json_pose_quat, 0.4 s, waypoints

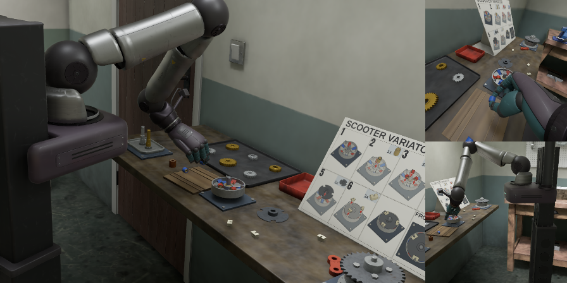R 520 -34 87, 46 -5 -89, -10 -99 0, 2, tips 15 34 124, 17 57 125, 7 44 67, -10 40 59, -21 40 54. Base. Camera -610 -820 624, 79 52 -33, 57 -82 7
{"arm": {"position": [0.520, -0.034, 0.087], "rotation": [0.012, 0.970, -0.051, 0.239], "gripper": 0.002, "thumb": [0.015, 0.034, 0.124], "index": [0.017, 0.057, 0.125], "middle": [0.007, 0.044, 0.067], "ring": [-0.010, 0.040, 0.059], "little": [-0.021, 0.040, 0.054]}, "base": [0.000, 0.000, 0.000]}

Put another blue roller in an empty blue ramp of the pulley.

{"arm": {"position": [0.489, -0.118, 0.112], "rotation": [-0.005, 0.995, 0.049, 0.086], "gripper": 0.000, "thumb": [0.016, 0.045, 0.120], "index": [0.018, 0.045, 0.121], "middle": [0.007, 0.045, 0.064], "ring": [-0.010, 0.042, 0.056], "little": [-0.022, 0.041, 0.051]}}
